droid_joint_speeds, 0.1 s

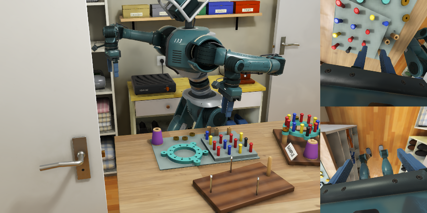R joints 102 27 -87 98 -78 97 -107, 437 -73 240, 0 0 -100, 0 -100 0, 110. L joints 100 146 -89 134 -86 96 -18, 108 486 153, 9 -7 -99, -10 -99 7, 31. Torso joints 412. Base. Camera 859 1546 673, -36 -86 -36, -92 40 -3

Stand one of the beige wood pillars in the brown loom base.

[-0.06, 0.01, -0.04, 0.04, -0.07, -0.07, 0.02, 0.00, -0.16, -0.17, -0.37, 0.12, -0.29, 0.12, 0.61, 0.71, 0.041, 0.000, 0.000, 0.00]
